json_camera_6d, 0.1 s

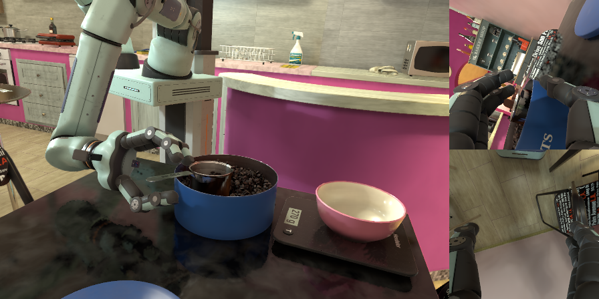R -677 -196 721, -6 94 33, 74 27 -62, 152, tips 0 -92 177, 15 90 178, -15 90 178. L -87 41 522, 86 15 -49, -22 97 -8, 44, tips 0 39 177, 15 -28 178, -15 -28 179. Camera 1074, 6 -94 -33
{"right": {"position": [-0.677, -0.196, 0.721], "rotation": [0.671, -0.211, 0.711, 0.740, 0.266, -0.618], "gripper": 0.152, "thumb": [0.000, -0.092, 0.177], "index": [0.015, 0.090, 0.178], "middle": [-0.015, 0.090, 0.178]}, "left": {"position": [-0.087, 0.041, 0.522], "rotation": [-0.465, -0.182, -0.866, -0.222, 0.971, -0.085], "gripper": 0.044, "thumb": [0.000, 0.039, 0.177], "index": [0.015, -0.028, 0.178], "middle": [-0.015, -0.028, 0.179]}}

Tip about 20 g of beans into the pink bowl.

{"right": {"position": [-0.677, -0.196, 0.721], "rotation": [0.671, -0.210, 0.711, 0.740, 0.266, -0.618], "gripper": 0.152, "thumb": [0.000, -0.092, 0.177], "index": [0.015, 0.090, 0.178], "middle": [-0.015, 0.090, 0.178]}, "left": {"position": [-0.086, 0.041, 0.521], "rotation": [-0.521, -0.134, -0.843, -0.223, 0.975, -0.018], "gripper": 0.033, "thumb": [0.000, 0.031, 0.177], "index": [0.015, -0.026, 0.178], "middle": [-0.015, -0.025, 0.178]}}
